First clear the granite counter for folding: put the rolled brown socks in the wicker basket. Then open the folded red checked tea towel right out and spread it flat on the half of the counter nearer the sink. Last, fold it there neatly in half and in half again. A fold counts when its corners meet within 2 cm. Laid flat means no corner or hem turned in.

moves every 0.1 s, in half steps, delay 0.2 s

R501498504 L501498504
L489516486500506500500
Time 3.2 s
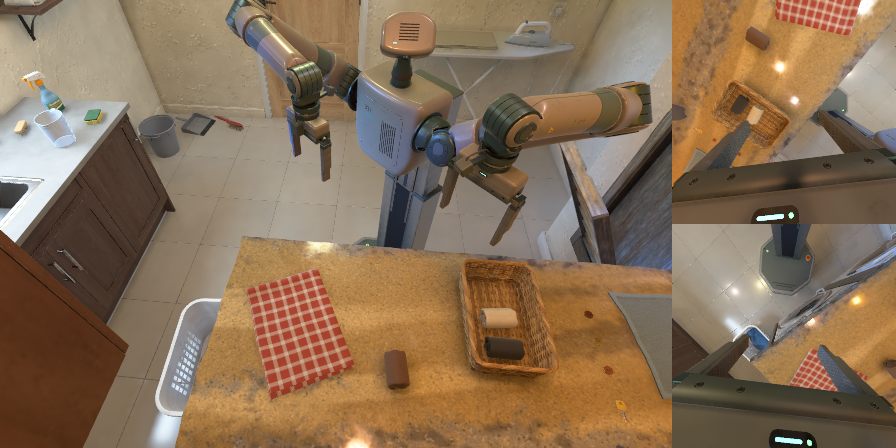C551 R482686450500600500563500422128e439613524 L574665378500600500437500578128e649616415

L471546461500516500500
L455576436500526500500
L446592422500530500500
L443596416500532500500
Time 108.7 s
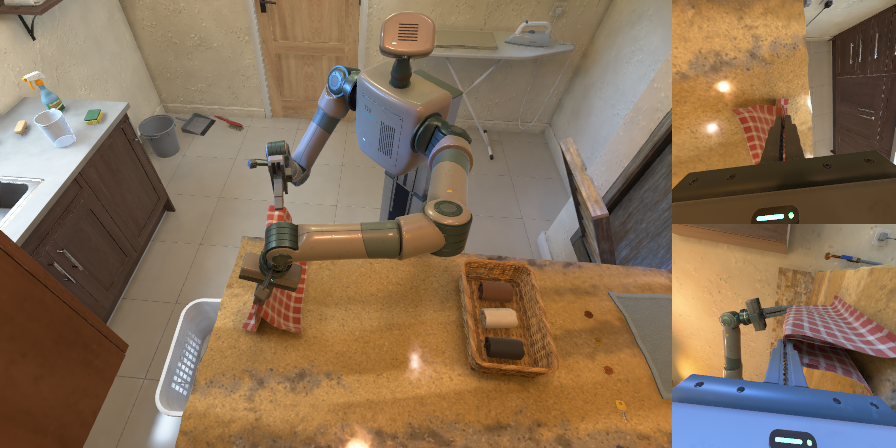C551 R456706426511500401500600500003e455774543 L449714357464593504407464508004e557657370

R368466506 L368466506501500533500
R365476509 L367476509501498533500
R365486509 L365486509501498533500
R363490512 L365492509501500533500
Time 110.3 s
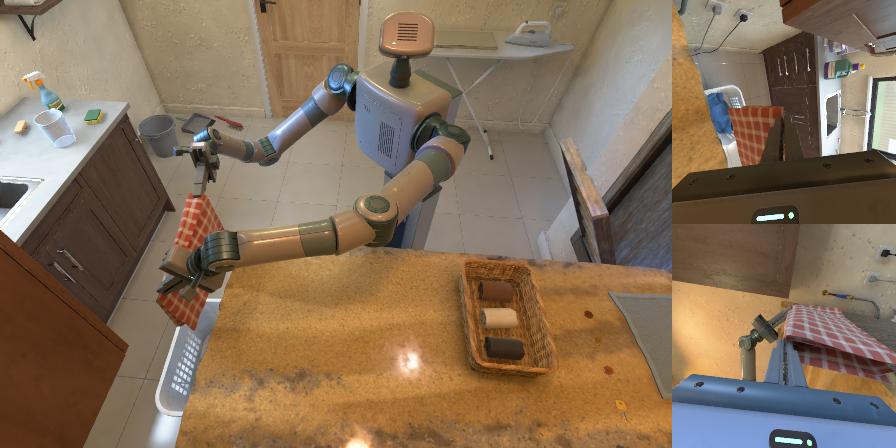C551 R401696428511500401500600500003e428752549 L394703359427568507432427506004e523667384

hold
hold
hold
hold
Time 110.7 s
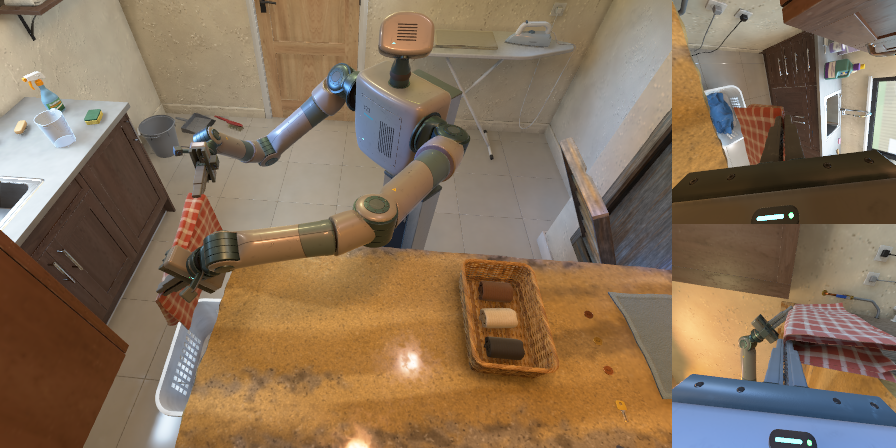C551 R401696428511500401500600500003e428752549 L394703359427569507432427506004e523668384

hold
hold
hold
hold
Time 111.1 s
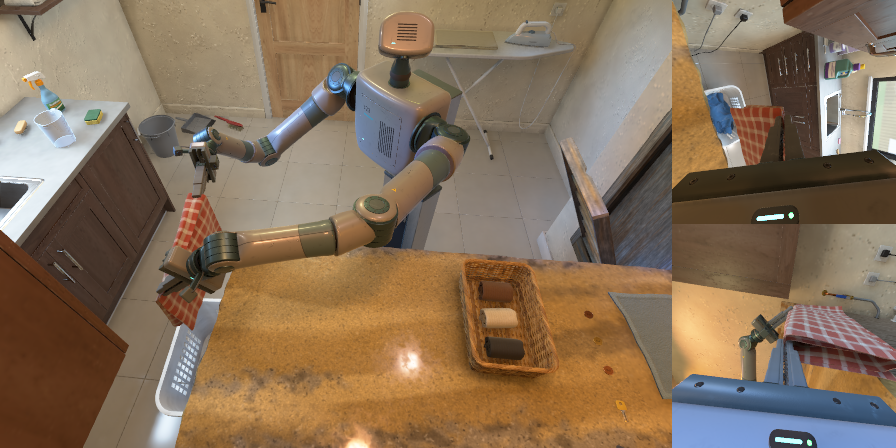C551 R401696428511500401500600500003e428752549 L394704359428569507432427506004e523668384

hold
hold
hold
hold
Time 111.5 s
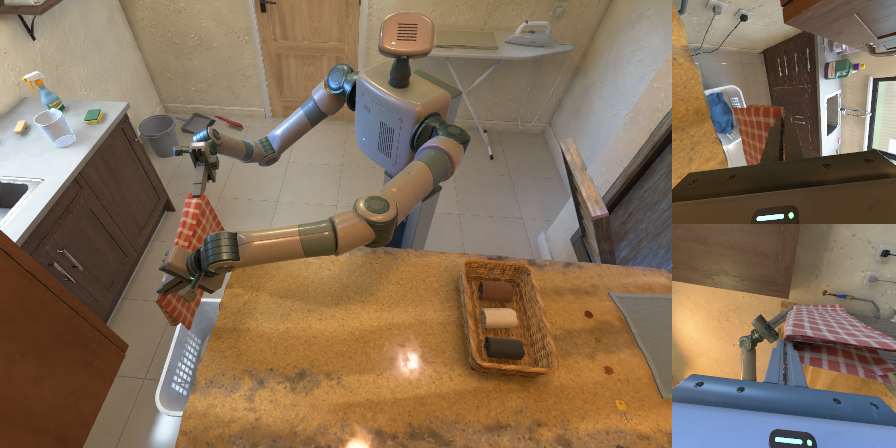C551 R401696428511500401500600500003e428752549 L394704359428569507432427506004e523668384

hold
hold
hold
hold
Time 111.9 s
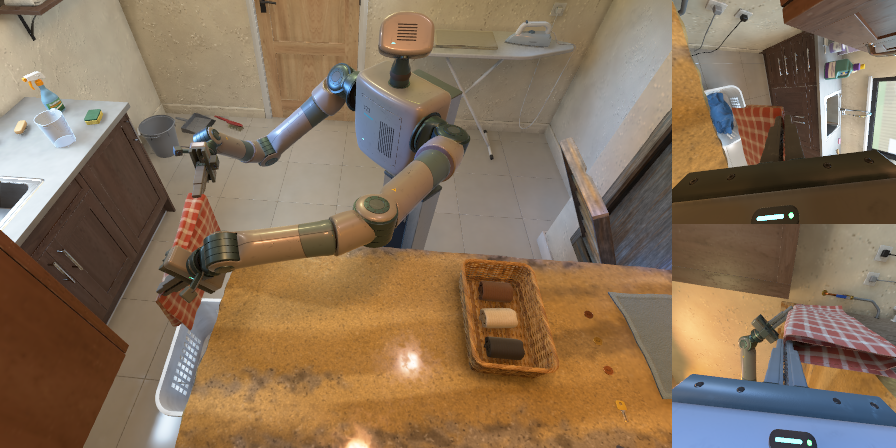C551 R401696428511500401500600500003e428752549 L394703359428569507432427506004e523668384

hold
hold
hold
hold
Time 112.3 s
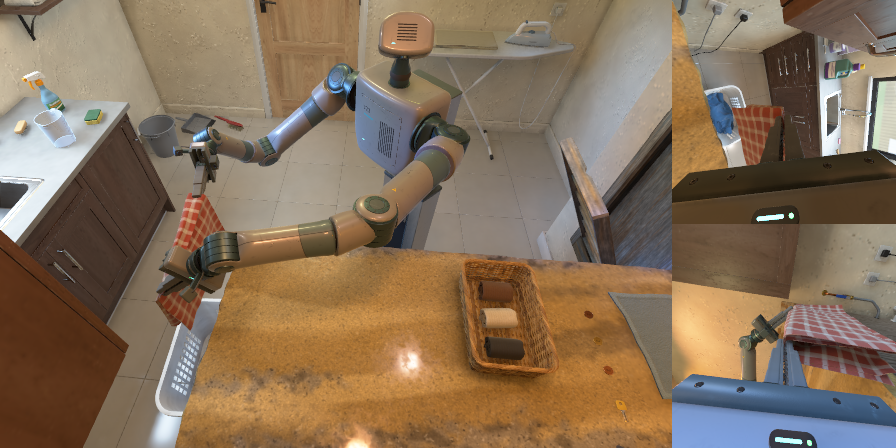C551 R401696428511500401500600500003e428752549 L394703359428569507432427506004e523668384

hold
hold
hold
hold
